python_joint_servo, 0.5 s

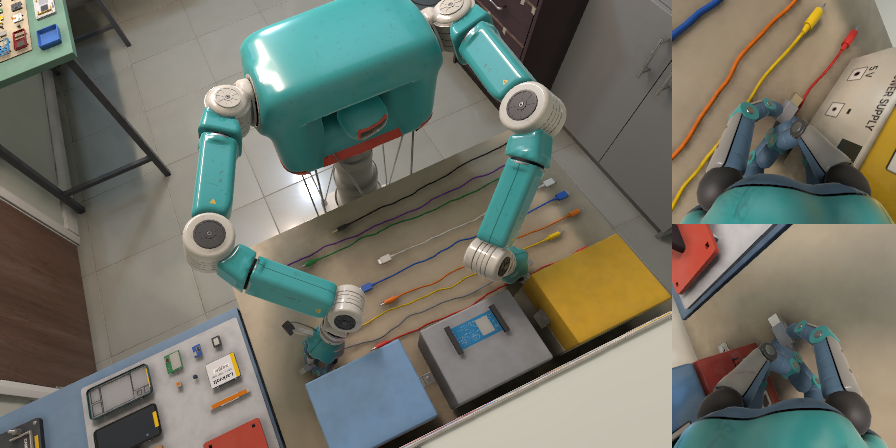R joints 85 44 -94 80 68 -91 -50, 565 -316 28, 17 -55 -82, -25 78 -57, 0, tips 0 24 80, 13 0 123, 0 -5 96, -10 0 123. L joints 99 22 -114 62 99 -88 -33, 544 210 29, -2 57 -82, -3 82 57, 0, tips 0 -24 80, 11 0 122, 0 5 96, -12 0 122. Torso joints 422. Base. Camera 774 -205 1021, -46 6 -89, 36 92 -13
right.servo_j([1.486, 0.762, -1.634, 1.397, 1.182, -1.580, -0.875])
right.gripper.move(0.000)
right.move_thumb(0.000, 0.024, 0.080)
right.move_index(0.013, 0.000, 0.123)
right.move_middle(0.000, -0.005, 0.096)
right.move_ring(-0.010, 0.000, 0.123)
left.servo_j([1.734, 0.384, -1.998, 1.086, 1.727, -1.533, -0.580])
left.gripper.move(0.000)
left.move_thumb(0.000, -0.024, 0.080)
left.move_index(0.011, 0.000, 0.122)
left.move_middle(0.000, 0.005, 0.096)
left.move_ring(-0.012, 0.000, 0.122)
torso.move(0.422)
base.move(0.000, 0.000, 0.000)

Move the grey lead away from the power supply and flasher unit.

right.servo_j([1.553, 0.858, -1.618, 1.573, 1.235, -1.660, -0.819])
right.move_thumb(0.000, 0.023, 0.084)
right.move_index(-0.002, 0.000, 0.115)
right.move_middle(0.000, -0.012, 0.085)
right.move_ring(0.004, 0.000, 0.114)
left.servo_j([1.833, 0.485, -1.970, 1.300, 1.757, -1.575, -0.490])
left.move_thumb(0.000, -0.023, 0.084)
left.move_index(-0.004, 0.000, 0.113)
left.move_middle(0.000, 0.011, 0.086)
left.move_ring(0.003, 0.000, 0.113)
torso.move(0.426)
base.move(0.000, 0.000, 0.001)
